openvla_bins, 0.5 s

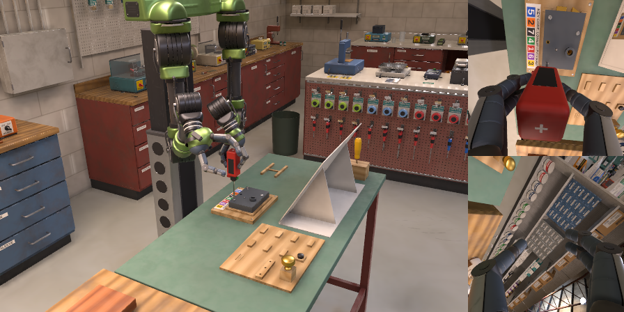R -13 17 1277, 77 56 -31, 61 -78 12, 60, tips 0 -39 145, 12 38 146, -12 38 146. L -1 34 1727, -1 92 39, 86 21 -46, 36, tips 0 25 144, 12 -28 146, -12 -28 146. Base. Camera 1760, -3 -93 -38

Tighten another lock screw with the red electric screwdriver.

128 128 128 128 128 128 122 128 128 128 128 128 128 128 128 128 128 129 128 128 128 128 42 128 128 128 128 128 128 128 128 128 128 128 128
